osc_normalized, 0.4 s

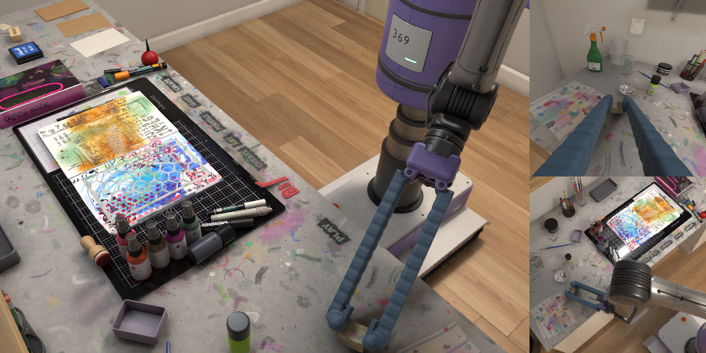R 755 447 798, 78 27 -56, 33 -95 0, 33. Camera 1107 657 1506, -44 -56 -70, -79 61 0

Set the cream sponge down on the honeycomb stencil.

[0.000, -0.086, 0.294, 0.000, 0.000, 0.000, 0.66]
